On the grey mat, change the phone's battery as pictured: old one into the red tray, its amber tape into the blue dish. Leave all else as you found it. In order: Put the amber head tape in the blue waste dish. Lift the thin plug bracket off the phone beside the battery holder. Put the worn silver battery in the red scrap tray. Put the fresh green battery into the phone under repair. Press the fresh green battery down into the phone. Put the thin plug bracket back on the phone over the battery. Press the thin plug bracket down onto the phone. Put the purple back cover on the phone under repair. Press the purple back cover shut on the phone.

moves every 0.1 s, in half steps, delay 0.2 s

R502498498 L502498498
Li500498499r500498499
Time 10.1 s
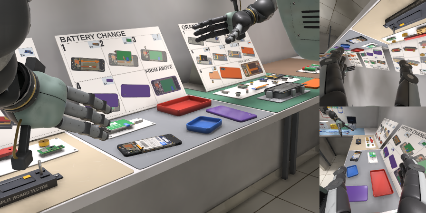C516 R547520520418531451446488583126t500425645i523574647m500574647r477574647e666511512 L461539384505554584401492512126t500576645i523426647m500426647r477426647e482428333

Li500490495r500490495
Li500486493r500486493
Li500480489r500480489
Li500485491r500485491
Li500487491r500487491
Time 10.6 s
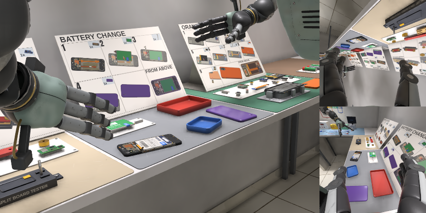C516 R547520520419531451446488583126t500425645i523574647m500574647r477574647e666511512 L461539384505554584401492512126t500576645i523415641m500426647r477415641e482428333

Li500491493r500491493
hold
hold
Rt500507503i500496502m500496502r500496502
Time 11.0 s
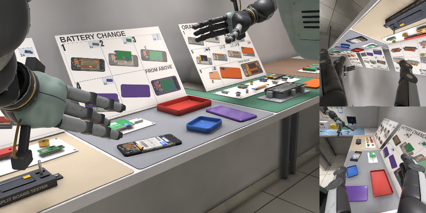C516 R547520520419531451446488583126t500425645i523574647m500574647r477574647e666511512 L461539384505554584401492512126t500576645i523398630m500426647r477398630e482428333

Rt500532510i500481507m500481507r500481507
Rt500566508i500458510m500458510r500458510
Rt500591493i500447507m500447507r500447507
Rt500590475i500452502m500452502r500452502
Ri500471499m500471499r500471499
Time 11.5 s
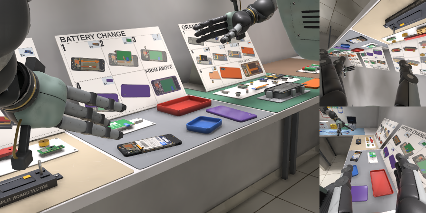C516 R547520520419531451446488583106t500440651i523563651m500563651r477563651e666511512 L461539384505554584401492512126t500576645i523398630m500426647r477398630e482428333

Rt500529484i500492499m500492499r500492499
Rt500513492i500499499m500486498r500499499
Rt500507494i500491491m500476490r500491491
Rt500492500i500493474m500474473r500493474
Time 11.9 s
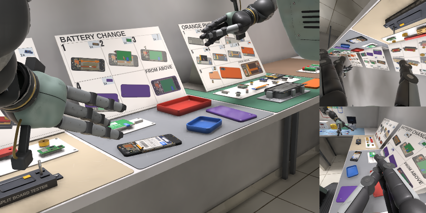C516 R547520520419531451446488583000t500518645i523513656m500529658r477513656e666511512 L461539384505554584401492512126t500576645i523398630m500426647r477398630e482428333

Rt500485499i500497459m500482457r500497459
Rt500484500i500508464m500487460r500508464
Rt500485502i500510479m500487469r500510479
Rt500491500m500498487
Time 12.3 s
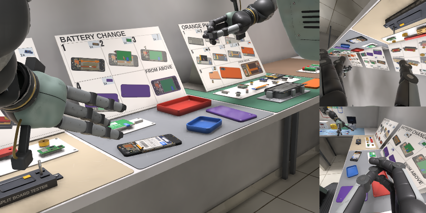C516 R547520520418531451446488583000t500517643i523501638m500526649r477501638e666511512 L461539384505554584401492512126t500576645i523398630m500426647r477398630e482428333

Rt500495499i500503497m500501496r500503497
Rt500497500m500500496
R502494498i500501499m500499495r500501499 L502494500
R502480498m500499497e498482500 L502480500e500482500
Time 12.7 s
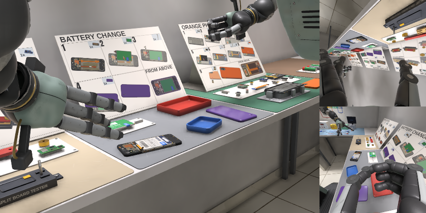C516 R547520520418531451446488583000t500501643i523510609m500514613r477510609e666511512 L461539384505554584401492512126t500576645i523398630m500426647r477398630e482428333

R502464498m500499498e498464500 L502462498e498464500
R504452499e498454502 L503452497e500454500
R504446499t500501501m500499499e497454503 L502446498e505450503
R502452498e498458502 L502452500e503456503
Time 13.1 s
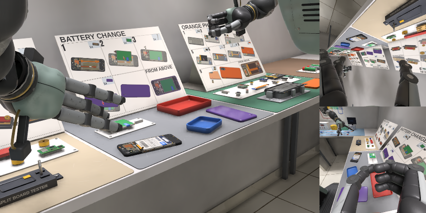C516 R546515520418531451446488583000t500499644i523511608m500513609r477511608e666507512 L461534385505554584401492512126t500576645i523398630m500426647r477398630e482424333

R502460500m500499500e498460502 L502458500e500460500
R502460500e498460500 L502460498e498462500
R502464498e498460500 L502464498e496464499
R503476497e500468498 L502476498e492476498
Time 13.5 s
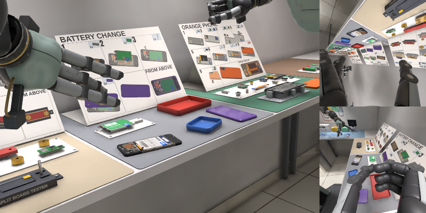C516 R547505520418531451446488583000t500500645i523511608m500512608r477511608e665497512 L461524385505554584401492512126t500576645i523398630m500426647r477398630e482414334

hold
hold
hold
hold
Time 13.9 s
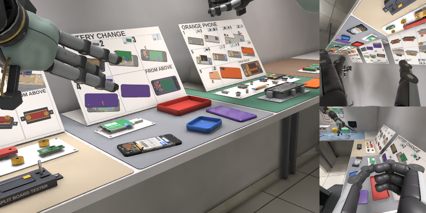C516 R547500520419531451446488583000t500500645i523511608m500511608r477511608e666491512 L461519384505554584401492512126t500576645i523398630m500426647r477398630e481409333

hold
R518530502531494507500 L514500528494514527500t500497500m500503500
R530560504561486511500 L523502556488530555500t500494500m500507500
R534556505569482511500 L512502568484536564500t500491500m500509500
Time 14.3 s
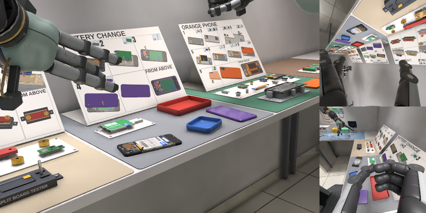C516 R547500520419531451446488583000t500500645i523511608m500511608r477511608e666491512 L461519384505554584401492512126t500576645i523398630m500426647r477398630e482409333

R532538505572478510500 L495502569482538564500t500490500m500510500
R526526504570476507500 L486506564482540562500t500490500m500510500
R522524501569474505500 L486512563481542559500t500492500m500511500e491482558
R521526498569472503500 L490518563479542559500t500494500m500511500e487488561
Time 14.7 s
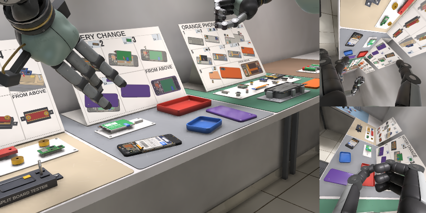C516 R553512522421547460439447559000t500500645i523511608m500511608r477511608e673487511 L462521399500564577420454538113t500566645i523398630m500436647r477398630e481401344

R520526500569470503500 L496526565479544557500t500494500m500511500e487500540
R520526500566468500500 L505534562478546555500t500494499m500511498e485512521
R520526500564464498500 L511538560476546552500t500493499m500511493e480522508
R520530500564462496500 L516536559474548552500t500492499m500511489e473524521
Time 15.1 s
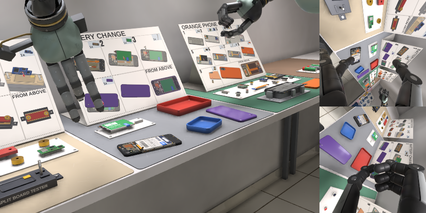C516 R557518523427562472433426510000t500500645i523511608m500511608r477511608e677482511 L460526413493574567464435567091t500558646i523398630m500449647r477398630e479399354

R518532500562462495500 L521536554475550550500t500491500m500510487e470530524
R516532500561460493500 L528540551473550547500t500491496m500510490e466534542
R516532500562458489500 L532542552472552545500t500490493m500510495e465536568
R518530502560458487500 L534548548470552543500t500491490m500510498e462544578
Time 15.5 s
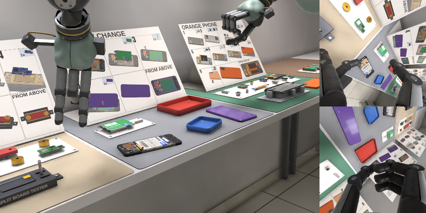C516 R561525523434574486436436457000t500500645i523511608m500511608r477511608e679479512 L463535426486581557516445582068t500550645i523398630m500465636r477398630e473405358

R520532500559456484500 L539554545468554542500t500491488m500510500e463556584
R519530498555454481500 L556556527470550536500t500491490e466566581
R519528498554454479500 L571554505472546533500t500491494m500505500e469572575
R521530498554452477500 L582548479478540526500t500492497m500505499e479570577
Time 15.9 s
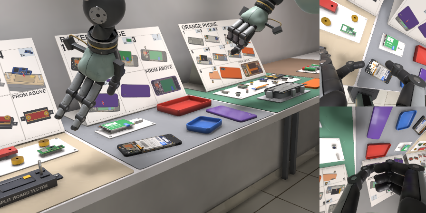C516 R565533524444583502453471417000t500500645i523511608m500511608r477511608e678478512 L470547436479587544563477574043t500537635i523398630m500477631r477398630e465415373

R520532500553452475500 L584542463481534520500t500493500e491564586
R520536500549452472500 L568536468484526515500t500494501m500503500e500558584
R522542501547452471500 L547530480487518512500t500494500e509544582
R524544503546452469500 L524518491492512507500t500495500e515518565
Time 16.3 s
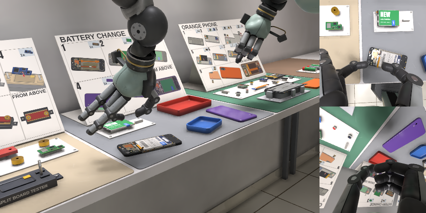C516 R569539525454587516482508402000t500500645i523511608m500511608r477511608e675478514 L485557434474589537583502555028t500528628i523398630m500482631r477399630e460430390

R526548502542454466500 L511508498t500495500e515500542
R523544499535462471500 Lt500495500
R519534498525474479500 Lt500499499i500499499m500502499r500499499
R511518498513486487500 Lt500498498i500501501m500505497r500501501
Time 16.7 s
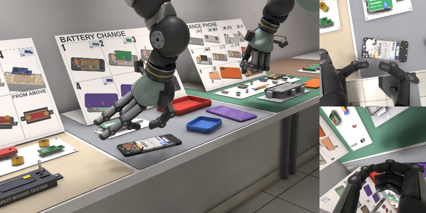C516 R575550526467588534529544415000t500500645i523511608m500511608r477511608e671481514 L494563431472590533589512544020t500522629i523398630m500484631r477398630e463435404

R504506499505494495500 Lt500498500i500499499m500499500r500499499
Li500498498m500498501r500498498
Li500498498
hold
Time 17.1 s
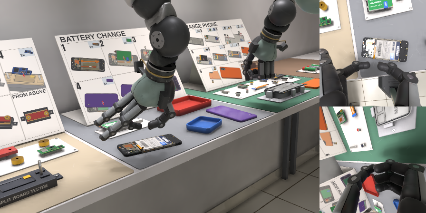C516 R578555526471587540544549425000t500500645i523511608m500511608r477511608e670483514 L494563431472590533589512544014t500519628i523399631m500487629r477399631e463435404

hold
Li500497497
hold
R501498496 L503498497
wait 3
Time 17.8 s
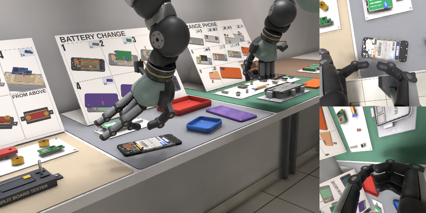C516 R578555526471587540544549425000t500500645i523511608m500511608r477511608e670483514 L494562431472590533589512544016t500518629i523399631m500484631r477399631e463435404

L498498498
L495496497500500502500
L487494495499498504500
R502498498 L477490493499498506500
L465486490500496508500
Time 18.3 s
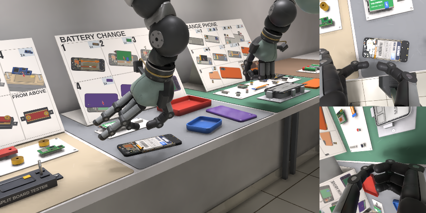C516 R578555526471587540544549425000t500500645i523511608m500511608r477511608e670483514 L493562430471590533589513544016t500518629i523399631m500484631r477399631e463435404

L456482486500494508500
L447478482500492510500
L441474479499492512500e495476456
L438472476499490514500e494478452
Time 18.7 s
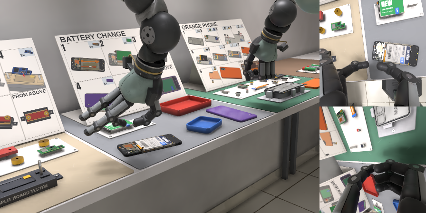C516 R578555526471587540544549425000t500500645i523511608m500511608r477511608e670483514 L484559428465588531586518547016t500518629i523399631m500484631r477399631e462431399

L433470469499488514500e497476446
L434470465497488512500e500476443
L435470459497486512500e500480436
L440470454497486512500e502484435
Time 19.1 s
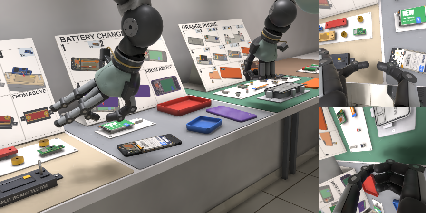C516 R578555526471587540544549425000t500500645i523511608m500511608r477511608e670483514 L469553423454584527580526553016t500518629i523399631m500484631r477399631e461426388

L447474452498486510500e503492431
L454478449498484508500e504500427
L460482448499484506500e505508423
L470490450497484503500e504512425
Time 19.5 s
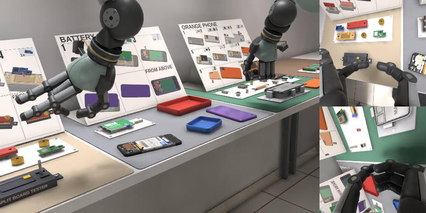C516 R578555526471587540544549425000t500500645i523511608m500511608r477511608e670483514 L456547413445581521572533561016t500518629i523399631m500484631r477399631e462422371

L480496453498486500500e506524428
L491504459498488498500e505534429
L501512467499490496500e504544433
L511518476499492494500e505550440
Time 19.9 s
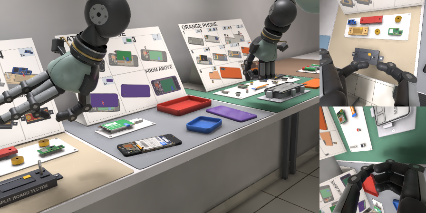C516 R578555526471587540544549425000t500500645i523511608m500511608r477511608e670483514 L450545403443581514565534568016t500518629i523399631m500484631r477399631e463425354

L520522484502496492500e506556446
L528526496502498490500e504562454
L533528507501500488500e504566464
L539530517501504486500e500574473
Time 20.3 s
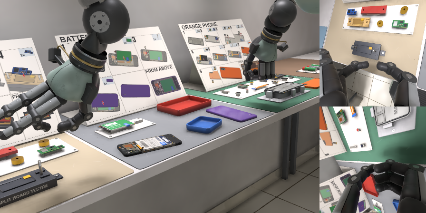C516 R578555526471587540544549425000t500500645i523511608m500511608r477511608e670483514 L452549398446583511563531571016t500518629i523399631m500484631r477399631e465435340

L542528525501508488500e500572484
L546528533503510488500e497570493
L547524537503512488500e497566503
L547520539503514488500
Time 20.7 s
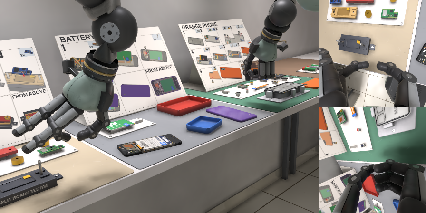C516 R578555526471587540544550425000t500500645i523511608m500511608r477511608e670482514 L461556403456589514568523569016t500518629i523399631m500484631r477399631e465449334

L544514544502516490500
L544512544502516492500e491552521
L542508544502516492500e492544527
L539504545501518494500e491540533
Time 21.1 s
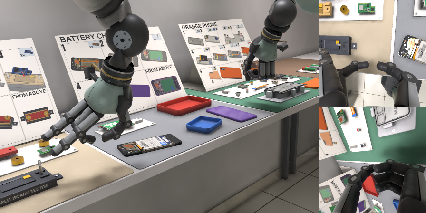C516 R578555526471587540544549425000t500500645i523511608m500511608r477511608e670483514 L470561412465592520577516562016t500518629i523399631m500484631r477399631e464462336

L539504539501518496500e491534531
L531500535503516497500e496526526
L528500531501514496500e494522525
L525498526500512498500e494518527
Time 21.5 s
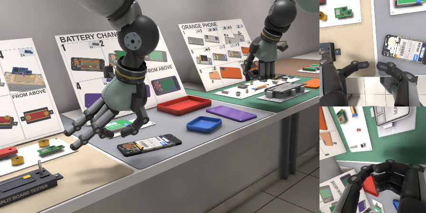C516 R578555526471587540544549425000t500500645i523511608m500511608r477511608e670483514 L478562421471593525585512552016t500518629i523399631m500484631r477399631e463471342

L520498523500512500500e493514523
L515498516500510500500
L512498511
L509498506500504500500
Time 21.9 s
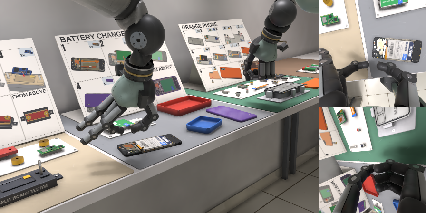C516 R578555526471587540544549425000t500500645i523511608m500511608r477511608e670483514 L483562427475593527589511544016t500518629i523399631m500484631r477399631e461474347

hold
hold
L510510508490500490500
L521522517478498481500
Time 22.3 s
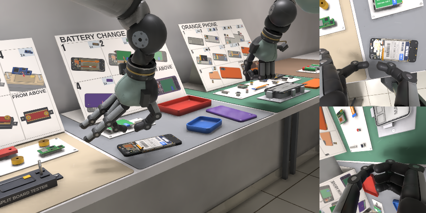C516 R578555526471587540544549425000t500500645i523511608m500511608r477511608e670483514 L484562428476593528590511541016t500518629i523399631m500484631r477399631e461476349

L520526519470498477500e489532586
L519526516470500477500e490512582
L516530512476500480500e495508569
L513534507481500486500e498508555
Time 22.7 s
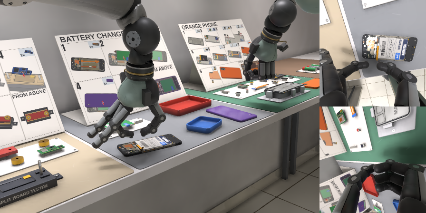C516 R578555526471587540544549425000t500500645i523511608m500511608r477511608e670483514 L488568431490599512591504541016t500518629i523399631m500484631r477399631e460481360

L508530502488500491500e499506534
L502522500e500504516
L500512498e501500506
hold
